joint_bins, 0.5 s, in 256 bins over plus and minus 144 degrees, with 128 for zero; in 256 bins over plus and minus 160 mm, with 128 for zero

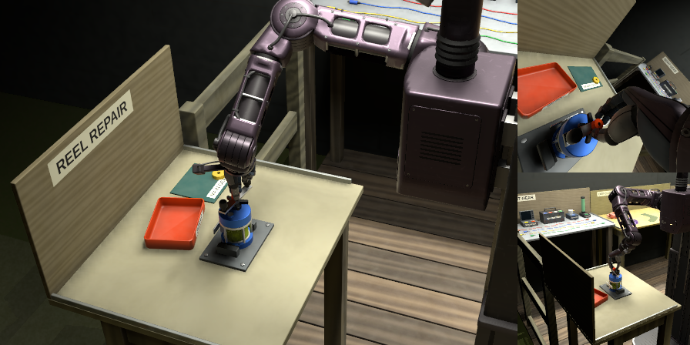R joints 104 -3 -132 94 87 -81 157, 474 -13 134, 0 0 -100, 45 -90 0, 13, tips 12 23 105, 20 50 106, 5 49 106, -8 34 55, -18 33 50. Torso joints 754. Base. Camera -99 1067 1075, 35 -73 -59, -92 -39 -6

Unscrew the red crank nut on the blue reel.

131 134 125 141 108 138 116 0 129 137 126 127 126 127 128 128 127 128 128 125 129 128 126 128 128 128 128
